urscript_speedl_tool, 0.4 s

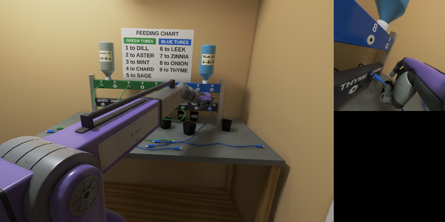R 245 258 999, 37 83 42, 87 -46 15, 8, tips 17 28 104, 18 68 105, 6 35 85, -8 31 78, -18 32 70. Base. Camera 402, 1 28 96, 100 -3 0

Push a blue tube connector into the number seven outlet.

speedl(in_tool([-0.031, -0.117, -0.091, 0.42, 0.32, -0.51]), a=5)
rq_move(233)
set_thumb([0.000, 0.000, 0.000])
set_index([0.000, 0.000, 0.000])
set_middle([0.000, 0.000, 0.000])
set_ring([0.000, 0.000, 0.000])
set_little([0.000, 0.000, 0.000])
set_base([0.000, 0.000, 0.000])
